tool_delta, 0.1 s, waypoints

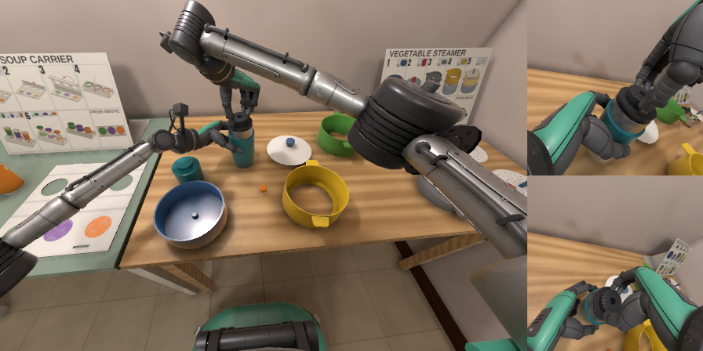R -62 267 439, 1 100 -1, 56 0 83, 40, tips 15 18 124, 24 73 125, 6 73 125, -10 43 56, -22 42 51. L -66 359 440, 89 46 -2, -2 0 -100, 72, tips 15 -3 124, 24 -90 126, 7 -90 125, -10 -43 56, -22 -42 51. Base. Head -5 39. Camera 448, 1 77 64, 100 -2 0

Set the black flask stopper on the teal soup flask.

R498500500499499526486t501506499i500497499m500497499r500499500l501500500 L500500500501500500485t501463495i499520499m500518497r500500500l500500500 B500501500 E504500
